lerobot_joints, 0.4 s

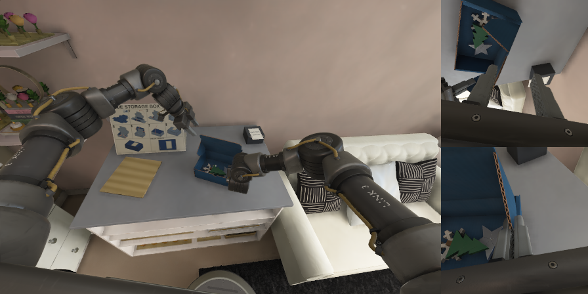R joints 77 -1 -118 83 -58 -66 -6, 599 -3 130, 83 -9 -54, -5 -100 8, 2. L joints 87 29 -80 71 -72 -2 39, 661 234 291, 30 -36 -88, 95 3 31, 48. Torso joints 854. Base. Head 6 45. Camera 93 69 743, 71 5 -70, 11 -99 4
{"right_j1.pos": 76.5, "right_j2.pos": -0.6, "right_j3.pos": -118.4, "right_j4.pos": 83.2, "right_j5.pos": -58.4, "right_j6.pos": -65.6, "right_j7.pos": -5.7, "right_grip.pos": 2, "left_j1.pos": 86.7, "left_j2.pos": 29.1, "left_j3.pos": -80.2, "left_j4.pos": 71.3, "left_j5.pos": -71.5, "left_j6.pos": -1.9, "left_j7.pos": 39.1, "left_grip.pos": 44, "t1.pos": 853.5, "forward.pos": 0.0, "left.pos": 0.0, "turn_left.pos": 0.0, "pan.pos": 6.3, "tilt.pos": 45.5}

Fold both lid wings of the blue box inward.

{"right_j1.pos": 76.0, "right_j2.pos": -1.5, "right_j3.pos": -118.4, "right_j4.pos": 81.9, "right_j5.pos": -57.8, "right_j6.pos": -66.7, "right_j7.pos": -6.1, "right_grip.pos": 0, "left_j1.pos": 86.3, "left_j2.pos": 22.8, "left_j3.pos": -79.6, "left_j4.pos": 72.2, "left_j5.pos": -71.6, "left_j6.pos": -5.5, "left_j7.pos": 45.5, "left_grip.pos": 44, "t1.pos": 853.4, "forward.pos": 0.0, "left.pos": 0.0, "turn_left.pos": 0.0, "pan.pos": 6.3, "tilt.pos": 45.4}
